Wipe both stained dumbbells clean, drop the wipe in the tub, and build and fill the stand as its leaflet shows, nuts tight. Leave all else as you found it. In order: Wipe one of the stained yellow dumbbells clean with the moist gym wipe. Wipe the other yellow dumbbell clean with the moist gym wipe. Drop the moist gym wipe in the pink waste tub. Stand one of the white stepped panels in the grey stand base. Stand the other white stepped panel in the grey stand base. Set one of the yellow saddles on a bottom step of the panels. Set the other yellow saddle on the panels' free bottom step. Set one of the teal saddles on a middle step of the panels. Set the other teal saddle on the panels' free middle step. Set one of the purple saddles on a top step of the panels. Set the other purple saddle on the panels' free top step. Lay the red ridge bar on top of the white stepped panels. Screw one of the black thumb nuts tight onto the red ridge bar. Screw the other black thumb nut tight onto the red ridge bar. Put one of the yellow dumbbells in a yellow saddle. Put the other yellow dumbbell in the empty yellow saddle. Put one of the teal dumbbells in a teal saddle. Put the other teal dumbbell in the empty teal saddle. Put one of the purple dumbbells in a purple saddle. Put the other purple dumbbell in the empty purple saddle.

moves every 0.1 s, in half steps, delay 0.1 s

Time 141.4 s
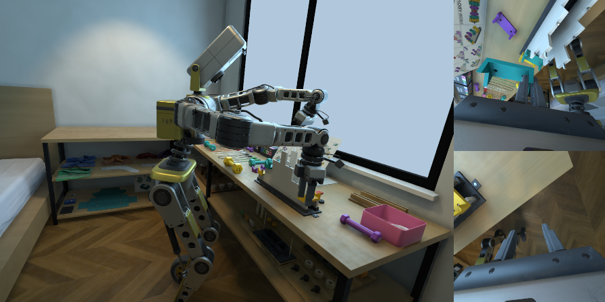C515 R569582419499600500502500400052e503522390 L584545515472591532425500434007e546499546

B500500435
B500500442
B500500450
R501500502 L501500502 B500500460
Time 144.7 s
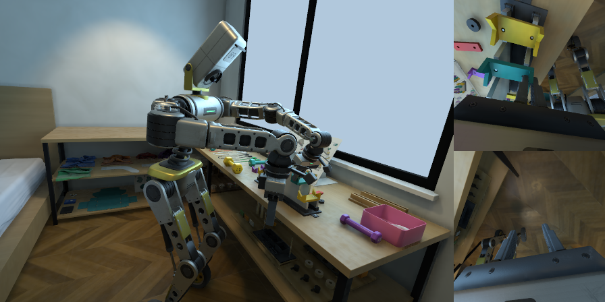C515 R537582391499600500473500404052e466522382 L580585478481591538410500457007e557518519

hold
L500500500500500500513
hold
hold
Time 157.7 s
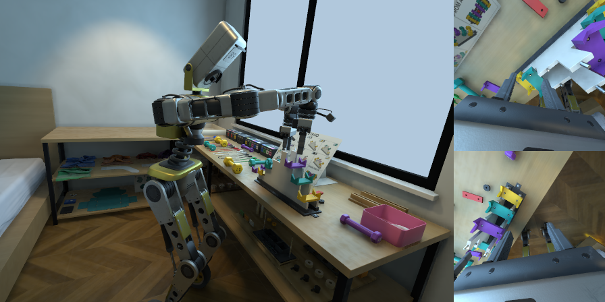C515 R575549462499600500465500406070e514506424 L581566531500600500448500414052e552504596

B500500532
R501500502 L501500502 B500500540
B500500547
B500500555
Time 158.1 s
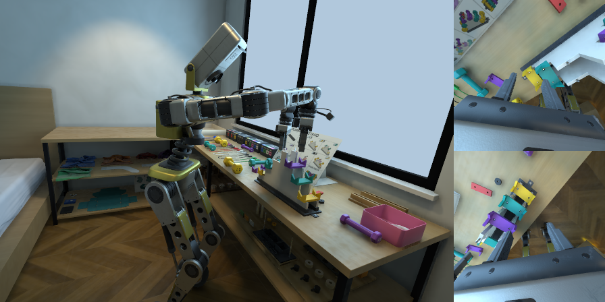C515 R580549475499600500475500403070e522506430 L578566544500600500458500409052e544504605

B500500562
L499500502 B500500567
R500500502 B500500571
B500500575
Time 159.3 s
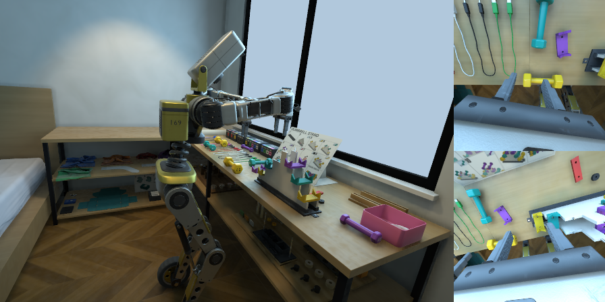C515 R575549559499600499541500409070e558506487 L530566612500600500524500403052e467504638

B500500559
B500500552
B500500545
R501500498 L501500498 B500500537
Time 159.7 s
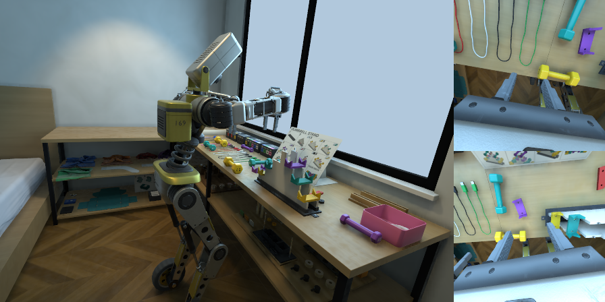C515 R565549579499600499557500418070e560506506 L511566623500600500541500409052e443504637

B500500528
R501500498 L503500499 B500500519
R501500498 B500500510
R501500498 L503498500
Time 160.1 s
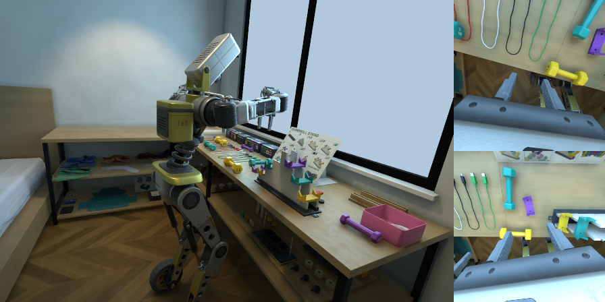C515 R559549587499600499563500422070e560506516 L502566627500600500548500412052e431504635

R501500498
hold
hold
hold
R500518500
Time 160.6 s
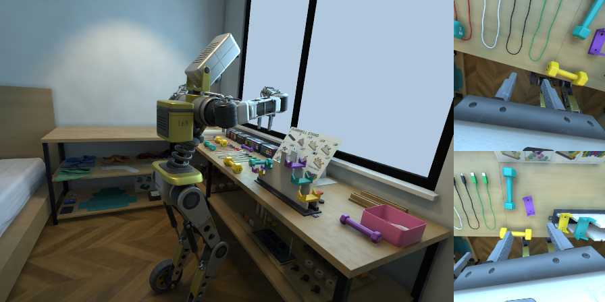C515 R559549587499600499563500422070e561506516 L503566627500600500548500412052e431504635

R500538500
R500562500
R500580500
R498594499
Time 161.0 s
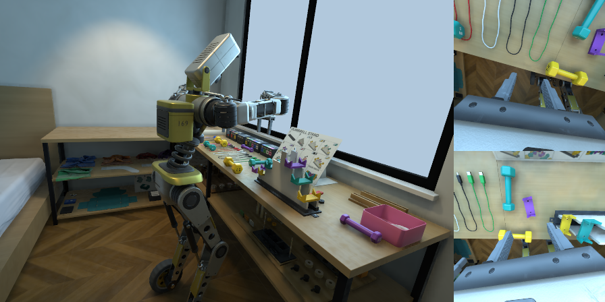C515 R559557587499600499563500422070e562510515 L503566627500600500548500412052e431504635

R498598499
R500600500
R500598500
R498596499
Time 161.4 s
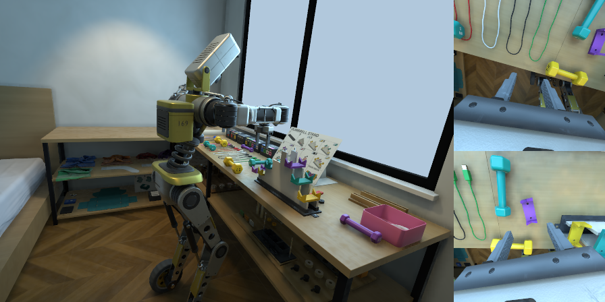C515 R559579586499600499563500422070e563521515 L503566627500600500548500412052e431504635

R498588499
R500568500
R500544500
R500522500
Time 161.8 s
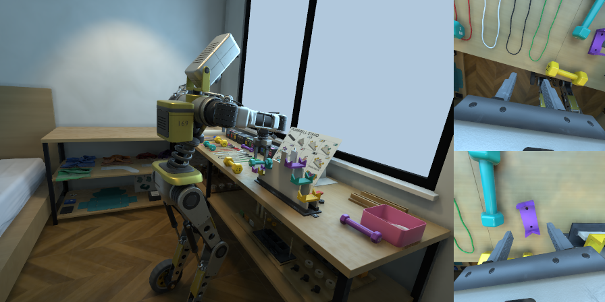C515 R559598586499600499563500422070e562530516 L503566627500600500548500412052e431504635

hold
hold
hold
R501516498
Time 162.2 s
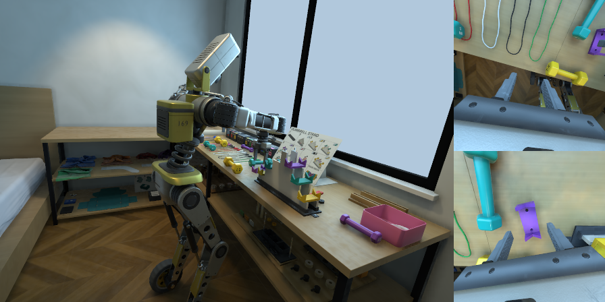C515 R559601586499600499563500422070e561532516 L503566627500600500548500412052e431504635

R503534500
R502550501501500498500
R502558501
R500550500
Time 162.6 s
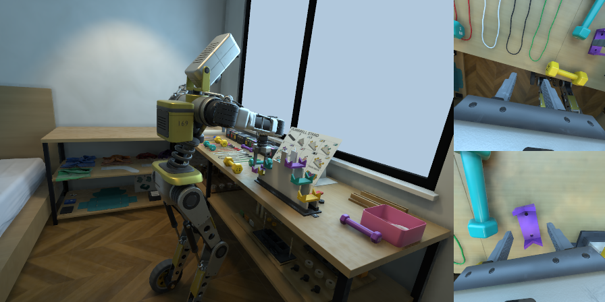C515 R559609586500600500563500422070e560535516 L503566627500600500548500412052e431504635

R499534502
R500518500
hold
hold
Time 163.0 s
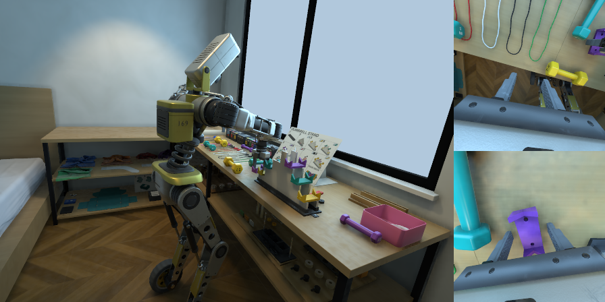C515 R559616586500600500563500422070e558540517 L503566627500600500548500412052e431504635

R500500500500500500460
R500500500500500500460
R500500500500500500460
R500500500500500500490
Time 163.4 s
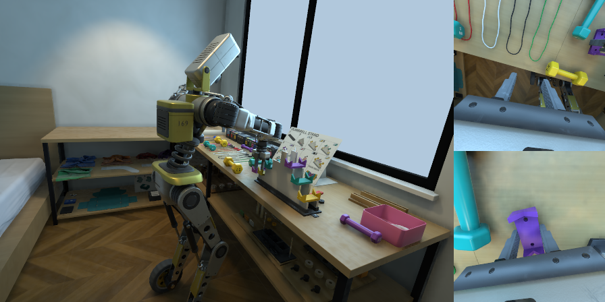C515 R559616586500600500563500422041e558540517 L503566627500600500548500412052e431504635

R500500500500500500490
R500500500500500500490
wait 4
R501480498
R502460494
R504444478500502500500
R508436459500506500500
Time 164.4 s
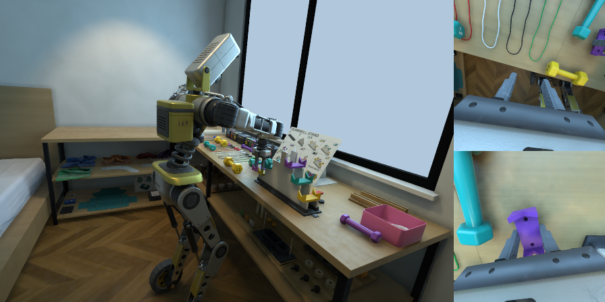C515 R560611586500600500563500422041e560537516 L503566627500600500548500412052e431504635

R514434438500506500500
R517436423499508502500
R516436417499508502500
R516436417499508502500
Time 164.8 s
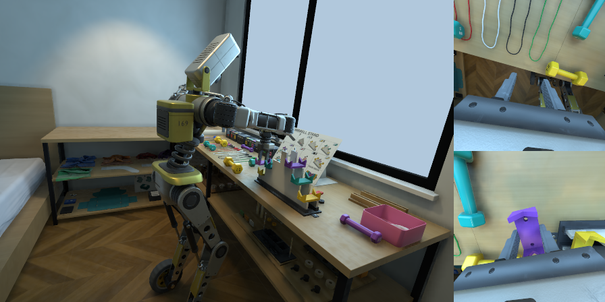C515 R562597573500600500559500419041e569529502 L503566627500600500548500412052e431504635

R517436416499508502500
R517436416499508502500
R517436416499508502500
R517434416497508500500
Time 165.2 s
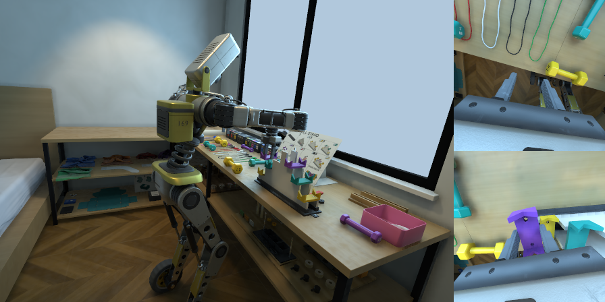C515 R566583554500600501554501416041e575522483 L503566627500600500548500412052e431504635

R517436416497508500500
R517436416500508500500
R517436416500508500500
R518436419499508502500e483474423
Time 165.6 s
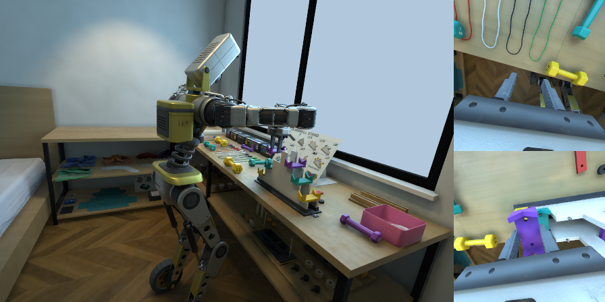C515 R570568536500600501549500413041e575516464 L503566627500600500548500412052e431504635

R515446429499506502500
R511462441499506502500
R508488459
R507514473498502499500
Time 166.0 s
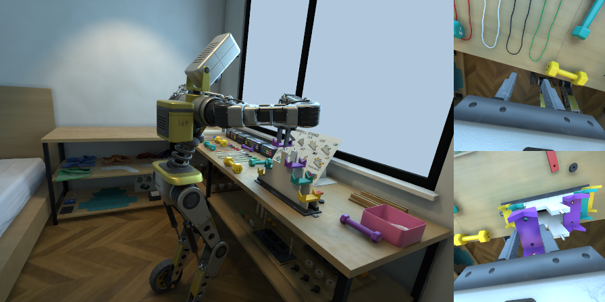C515 R573557520500600501544501410041e571512448 L502566627500600500548500412052e431504635

R504542488498502499500
R501560496
R500558500
R500544500
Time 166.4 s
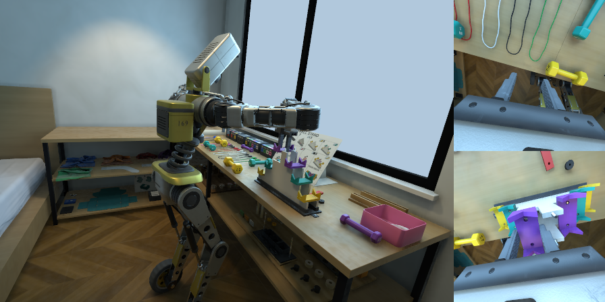C515 R574565516500600500543500410041e570515445 L502566627500600500548500412052e431504635

R500524500
hold
hold
hold
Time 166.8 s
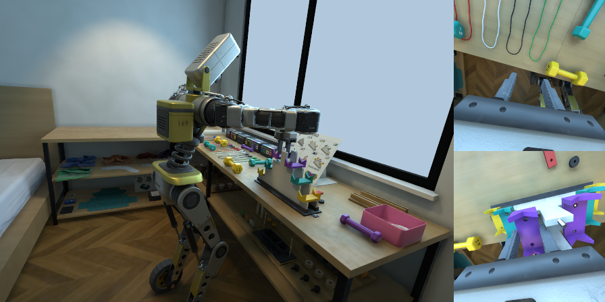C515 R574571516500600500543500410041e570517444 L503566627500600500548500412052e431504635

R500506500
R500512503502502501500
R500514503
R500512500
R498512499
